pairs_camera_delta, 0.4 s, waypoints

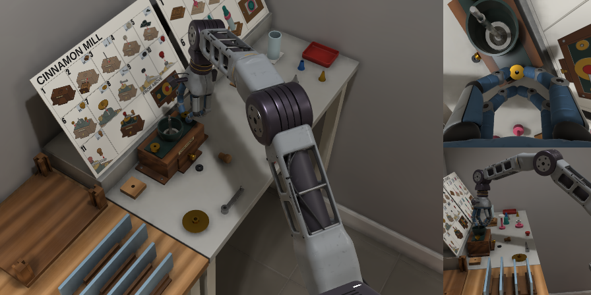R -83 -96 1546, -19 72 66, -49 -65 57, 18, tips 18 -17 146, 18 17 145, -18 5 142, -18 -6 142. Camera 1194, 1 -66 -75

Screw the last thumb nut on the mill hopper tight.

position x=+2 y=+8 z=-7 rotation rx=-0.3 ry=+23.2 rz=+26.0 grip=-15 thumb thumb_x=+1 thumb_y=+13 thumb_z=-5 index index_x=+0 index_y=-18 index_z=-7 middle middle_x=+0 middle_y=-5 middle_z=-2 ring ring_x=+0 ring_y=+6 ring_z=-2
